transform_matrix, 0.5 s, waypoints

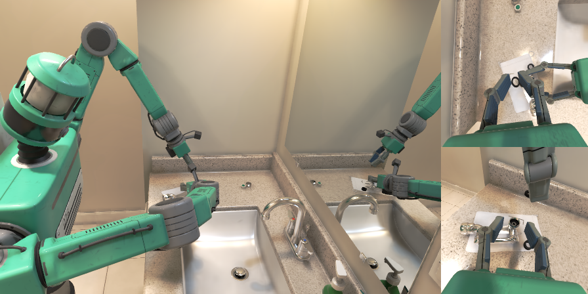R 456 297 917, -18 89 -43, 98 20 0, 42. L 467 337 975, 46 11 -88, 23 -97 0, 16. Base. Camera 343 -785 1636, 18 87 -45, 98 -17 6
right matrix: -0.085 0.979 -0.183 0.456 0.417 0.202 0.886 0.297 0.905 -0.001 -0.426 0.917; gripper: 0.042
left matrix: 0.857 0.231 0.461 0.467 0.203 -0.973 0.109 0.337 0.474 0.001 -0.881 0.975; gripper: 0.016
base: 0.000 0.000 0.000

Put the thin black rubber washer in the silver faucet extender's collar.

right matrix: -0.085 0.980 -0.183 0.457 0.418 0.201 0.886 0.296 0.905 -0.001 -0.426 0.917
left matrix: 0.881 0.060 0.468 0.439 0.054 -0.998 0.027 0.323 0.469 0.001 -0.883 0.974; gripper: 0.015
